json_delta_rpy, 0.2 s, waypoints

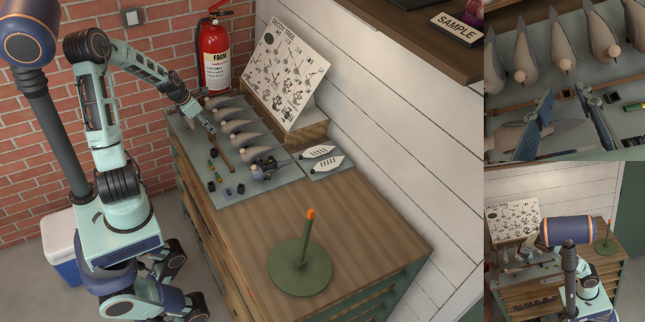R 426 327 90, 49 0 -87, 0 -100 0, 45. Base. Camera 35 -785 1092, 30 63 -72, 90 -43 0

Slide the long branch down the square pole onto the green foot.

{"arm": {"position": {"x": 1.4, "y": -0.7, "z": -16.8}, "rotation": {"roll": 0.0, "pitch": 0.1, "yaw": 0.0}}, "base": {"forward": -0.3, "left": -0.4, "turn_left": 0.0}}
